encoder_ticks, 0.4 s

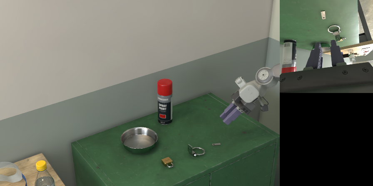R joints 53 77 64 108 -39 30 -66, 517 94 121, 11 69 -72, -99 14 -2, 23. Torso joints 286. Camera -731 878 1053, 83 -28 -49, -34 -94 -3
2647,2924,2774,3272,1603,2384,1298,23,286

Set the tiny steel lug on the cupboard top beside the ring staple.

2649,2924,2778,3271,1605,2389,1296,23,286
